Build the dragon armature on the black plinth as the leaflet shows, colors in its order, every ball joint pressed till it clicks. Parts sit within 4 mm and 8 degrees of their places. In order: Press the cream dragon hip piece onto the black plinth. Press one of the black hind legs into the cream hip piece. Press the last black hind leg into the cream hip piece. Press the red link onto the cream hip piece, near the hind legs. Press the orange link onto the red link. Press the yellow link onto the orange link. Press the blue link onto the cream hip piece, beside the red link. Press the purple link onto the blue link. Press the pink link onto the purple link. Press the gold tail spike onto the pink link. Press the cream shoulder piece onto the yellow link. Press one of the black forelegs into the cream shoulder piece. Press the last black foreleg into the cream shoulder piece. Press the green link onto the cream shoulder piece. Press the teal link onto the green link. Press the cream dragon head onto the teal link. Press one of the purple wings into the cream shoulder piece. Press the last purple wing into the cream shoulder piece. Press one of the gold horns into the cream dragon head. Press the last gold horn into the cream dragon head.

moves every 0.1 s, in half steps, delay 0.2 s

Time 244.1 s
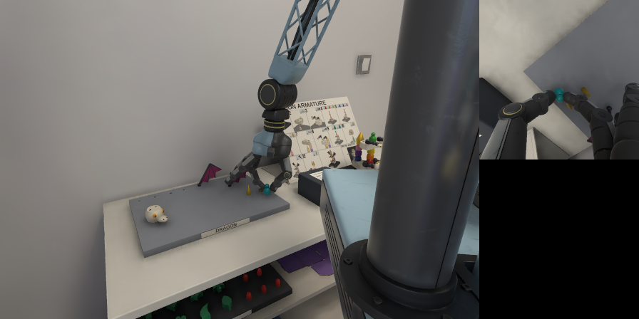C520 R519585435490599503403490521012t500481676i530618662m500517678r470617664e569418389

R574428523i500495503r500498501
R588430529
R598438532498500501500
R600444533
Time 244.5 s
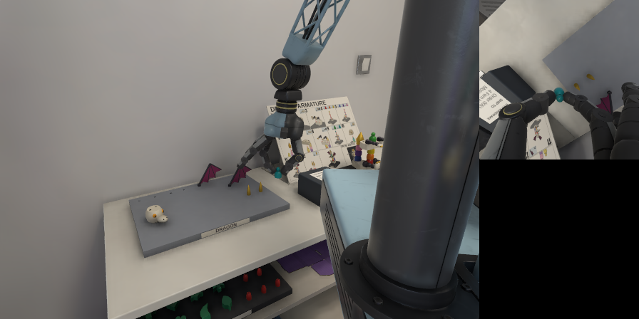C520 R532571439490599503403490521012t500481676i530613665m500517678r470614665e582410382

R602448533
R604450532
R605454534
R607458533
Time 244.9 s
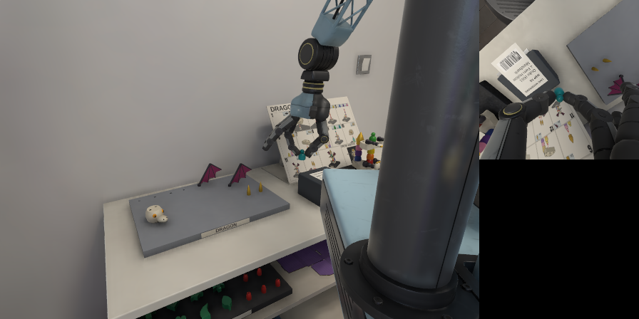C520 R552560446490599503403489520012t500481676i530613665m500517678r470614665e596406375

R607460535
R607460535
R609464534
R609468534
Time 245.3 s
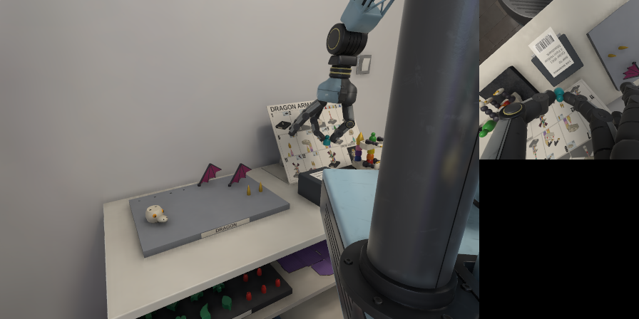C520 R574551454489599502403489520012t500481676i530613665m500517678r470614665e606405370

R610470536
R609474534
R605482534
R595490531
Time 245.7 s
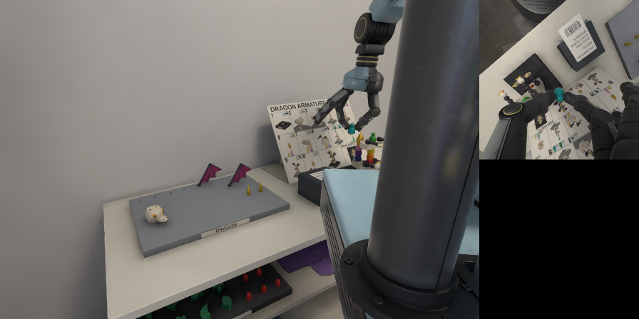C520 R596545461489599502403489520012t500481676i530613665m500517678r470614665e615406368

R571502522
R545510514
R519512506
hold
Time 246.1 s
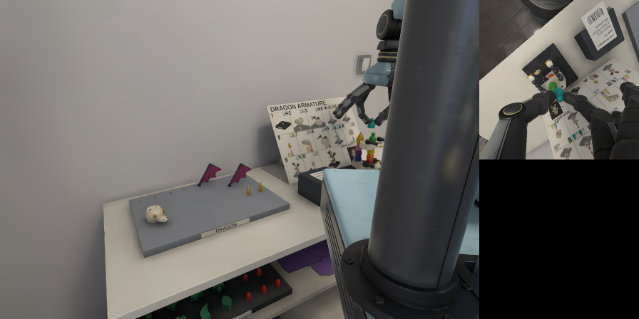C520 R611545466489599502403489521012t500481676i530613665m500517678r470614665e621409370

R500500500
hold
hold
hold
